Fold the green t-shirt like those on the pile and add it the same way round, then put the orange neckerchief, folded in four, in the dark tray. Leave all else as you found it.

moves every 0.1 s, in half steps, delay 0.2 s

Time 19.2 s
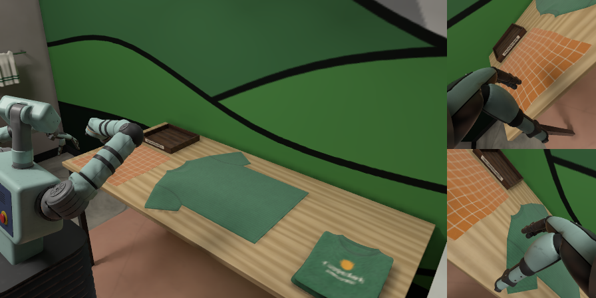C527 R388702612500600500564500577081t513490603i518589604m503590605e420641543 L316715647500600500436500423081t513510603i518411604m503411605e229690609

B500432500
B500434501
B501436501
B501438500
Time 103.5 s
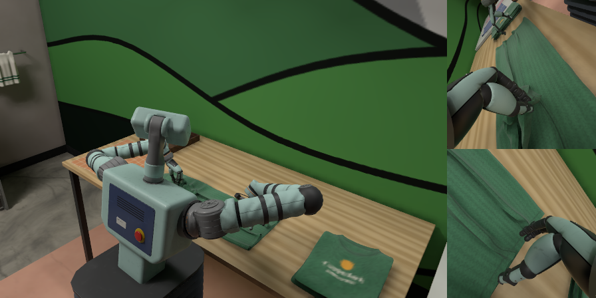C527 R542742546483596479561527574070t512498604i518581605m504580605e569662478 L450737617502600500411502546000t512469606i516458605m506457607e362700604

hold
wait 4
L499496498
L503484501
L507472506
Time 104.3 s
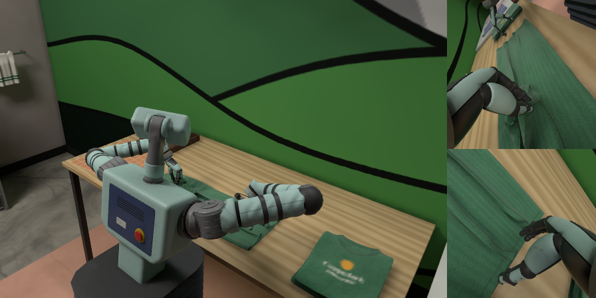C527 R542742546483596479561527574070t512498604i518581605m503580605e569662478 L450736617502600499411502546000t512469606i516458605m506457607e362699604

L508466510
L510462513
L512460515
L515458518
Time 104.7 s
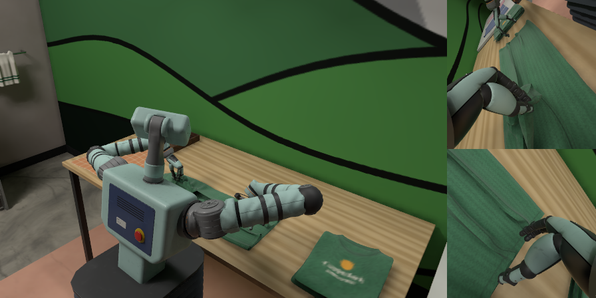C527 R542742546483596479561527574070t512498604i518581605m504580605e569662478 L451730620502600499411502546000t512469606i516458605m506457607e365696606

L517456521
L518458523
L522458528
L525460531
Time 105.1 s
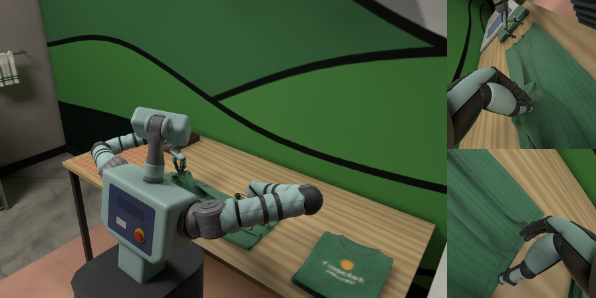C527 R542742546483596479561527574070t512498604i518581605m504580605e569662478 L454723624502600499411502546000t512469606i516458605m506457607e369693609

L526462533
L526464535
L528468534
L528472534
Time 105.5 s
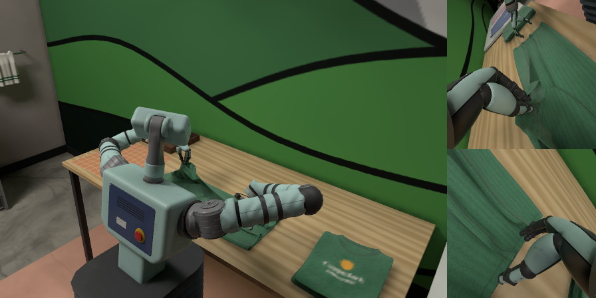C527 R542742546483596479561527574070t512498604i518581605m504580605e569662478 L461714632502600499411502546000t512469606i516458605m506457607e379690614

L528476534
L528482532
L526486529
L523486527
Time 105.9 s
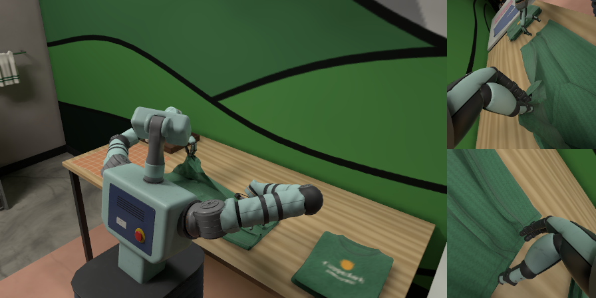C527 R542742546483596479561527574070t512498604i518581605m503580605e569662478 L466709639502600499411502546000t512469606i516458605m506457607e387688617

L520490524
L519492521
L511494511
hold
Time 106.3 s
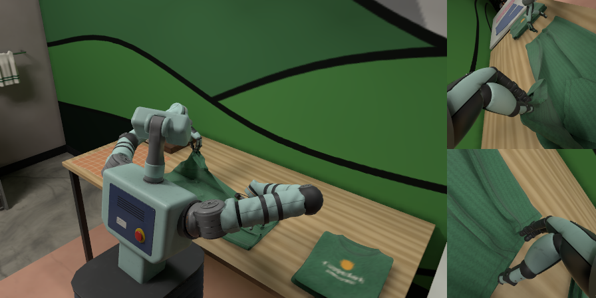C527 R542742546483596479561527574070t512498604i518581605m504580605e569662478 L472707646502600499411502546000t512469606i516458605m506457607e397686619

hold
hold
hold
L499496498
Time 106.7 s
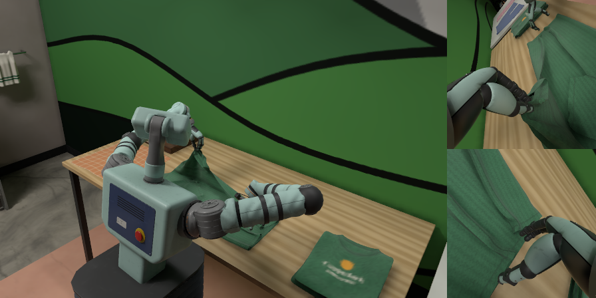C527 R542742546483596479561527574070t512498604i518581605m503580605e569662478 L474706648502600499411502546000t512469606i516458605m506457607e399686619

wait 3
L491500488
L484506481
L482508475
L479510474
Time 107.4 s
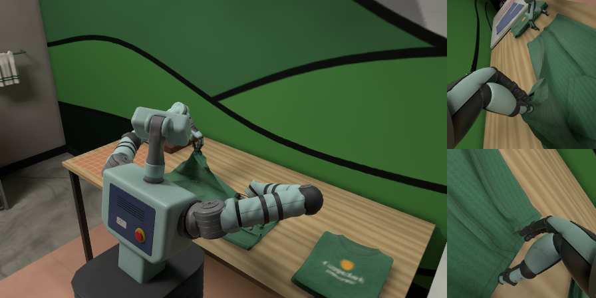C527 R542742546483596479561527574070t512498604i518581605m503580605e569662478 L473707647502600499411502546000t512469606i516458605m506457607e398686619

L478514472
L478518470
L475520469
L475522469
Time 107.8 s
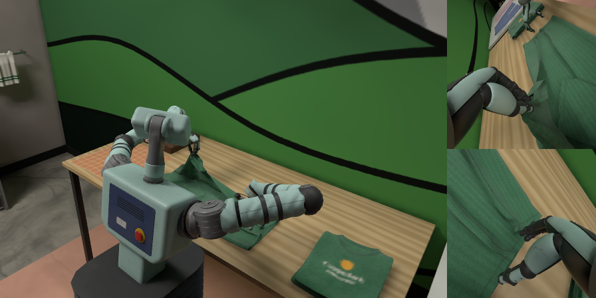C527 R542742546483596479561527574070t512498604i518581605m503580605e569662478 L468711641502600500411502546000t512469606i516458605m506457607e388689617

L474524467
L474528467
L474530467
L474532467
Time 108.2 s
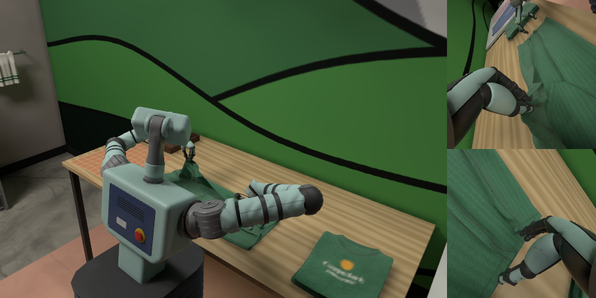C527 R542742546483596479561527574070t512498604i518581605m504580605e569662478 L463716635502600500411502546000t512469606i516458605m506457607e381691615

L475534469
L477536473e476524483
L479538474
L482538477
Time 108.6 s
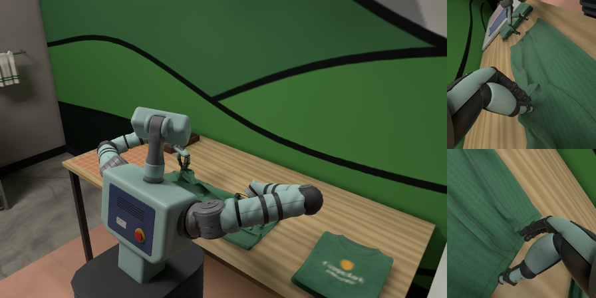C527 R542742546483596479561527574070t512498604i518581605m503580605e569662478 L457725628502600500411502546000t512469606i516458605m506457607e371696610

L486538480
L486538482
L488536485
L490536487
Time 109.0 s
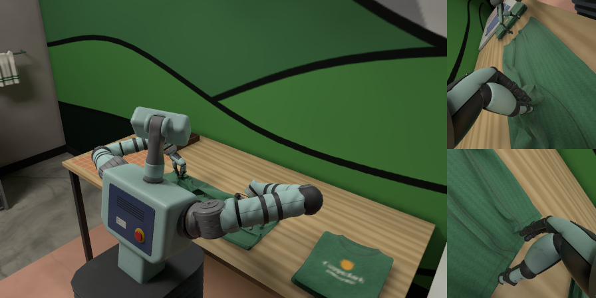C527 R542742546483596479561527574070t512498604i518581605m504580605e569662478 L454733624502600500411502546000t512469606i516458605m506457607e368699607

L493534488
L492532490
L495528491
L495522491
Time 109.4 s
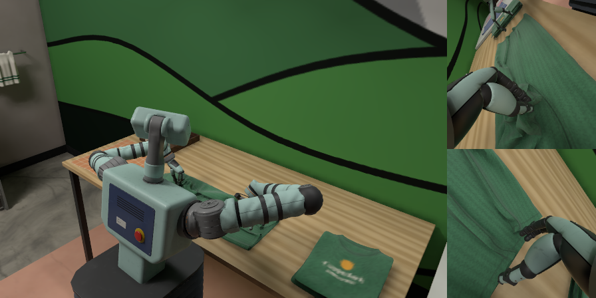C527 R542742546483596479561527574070t512498604i518581605m503580605e569662478 L451742621502600499411502546000t512469606i516458605m506457607e365704604

L496510495
L499502498
hold
hold
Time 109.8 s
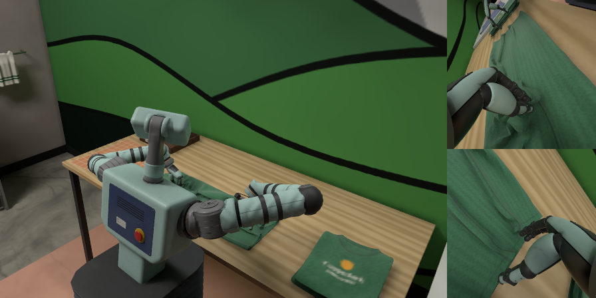C527 R542742546483596479561527574070t512498604i518581605m503580605e569662478 L450747620502600499411502546000t512469606i516458605m506457607e364706602

Lt503478492i500512495
L497498499t502487495i501504498m498503497
L496498500t501504499i502489501m498489499
L496498500t501516499i502479501m499481499
L498500501t501520499i501480499m499483499
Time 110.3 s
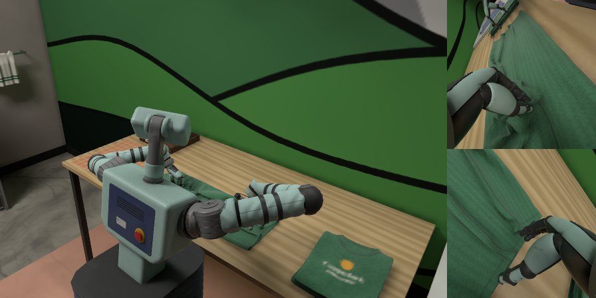C527 R542742546483596479561527574070t512498604i518581605m503580605e569662478 L450747620502600499411502546002t512469605i517455605m504454606e364706602

L498500501t500515500i501485499m499486499
L497498499i501494499m500493499
L497498499t500502500m500497500
hold
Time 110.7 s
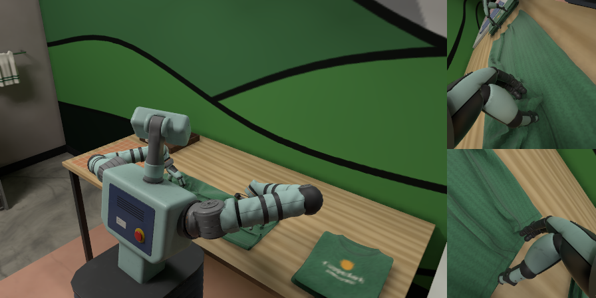C527 R542742546483596479561527574070t512498604i518581605m503580605e569662478 L450748621502600499411502546038t513486605i518435605m503436605e364706602

hold
hold
L499494496
L495480493
L492464490
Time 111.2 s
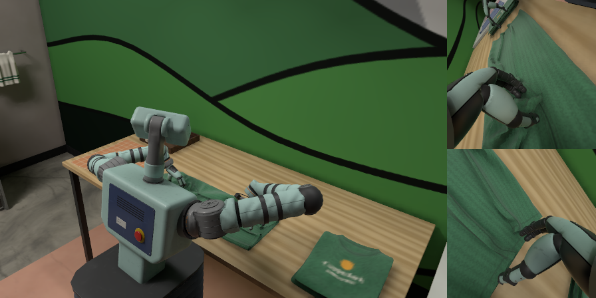C527 R542742546483596479561527574070t512498604i518581605m503580605e569662478 L449748621502600499411502546040t513487605i518435605m503435605e364706602

L493458488500498500500
L492460486500494500500
L490464485500488500500
L490468485500482500500
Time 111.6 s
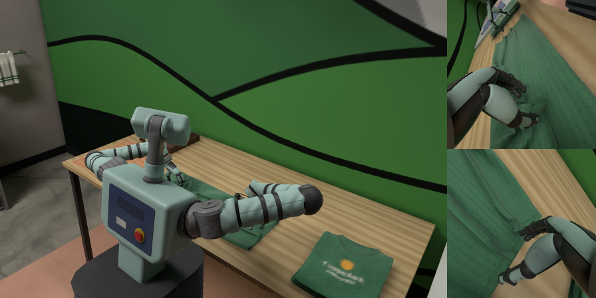C527 R542742546483596479561527574070t512498604i518581605m503580605e569662478 L448741619502600500411502545040t513487605i518435605m503435605e362702602

L490472487499478498500
L490476487497478499500
L490480485498478501500
L492482486500478500500e480482488
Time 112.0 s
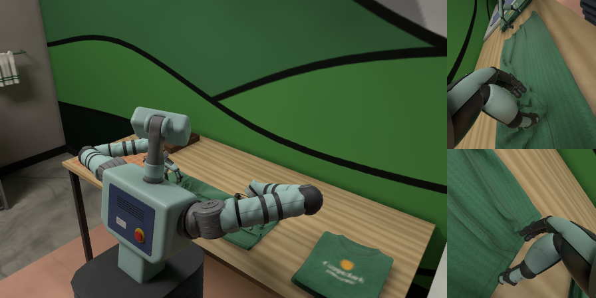C527 R542742546483596479561527574070t512498604i518581605m503580605e569662478 L446735616503600500405502531040t513487605i518435605m503435605e356696600

L493486488500480500500e485490489
L494488490500482500500
L495492491500484500500
L495496491500488500500
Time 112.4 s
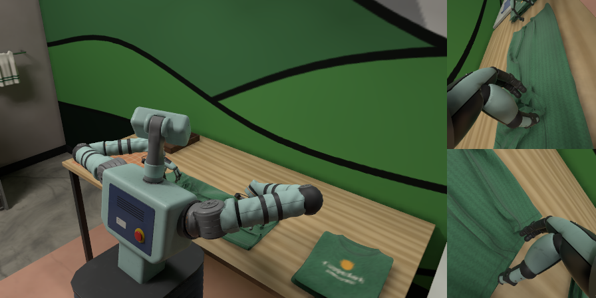C527 R542742546483596479561527574070t512498604i518581605m503580605e569662478 L444732614502600500401502515040t513487605i518435605m503435605e352691598

hold
L500496496500498500500
hold
hold
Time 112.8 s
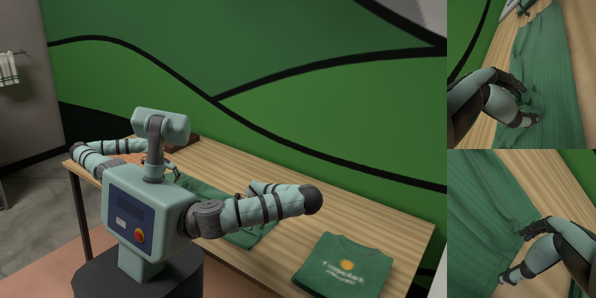C527 R542742546483596479561527574070t512498604i518581605m503580605e569662478 L444731613502600500400502508040t513487605i518435605m503435605e350688596

L497498499500494500500t500496500i500503500m500503500
L496500501500486500500t500497500i500501500m500501500
L494500502500482500500t500492499i499504500m500502499
L494500502500478500500t500497500m500503500
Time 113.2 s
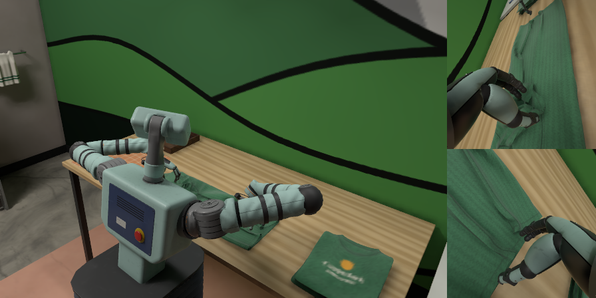C527 R542742546483596479561527574070t512498604i518581605m503580605e569662478 L443731613502600500400502504038t513486605i518436605m504436605e349688596

L497502503500476500500t500495500i500503500
L495500504501476502500t500501500m500501500
L495500504501474502500t500497500i500502500m500501500
L495502504500472500500t500501500i500500501
